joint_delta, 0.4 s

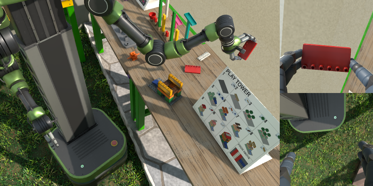R joints 2 -45 112 -1 -107 -2, 73 -222 660, 0 0 -100, 100 0 0, 126, tips 0 -75 146, 12 74 147, -12 74 147. L joints 44 34 95 -4 -107 32, 530 737 1068, 28 82 -50, 1 -52 -85, 90, tips 0 53 145, 12 -54 147, -12 -54 147. Torso joints 602. Base. Camera 934 -285 1942, -47 40 -79, 64 77 0

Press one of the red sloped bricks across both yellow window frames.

Ri500500500m500500500 L505408634336506064485t500477499i500520500m500520500 B500500500
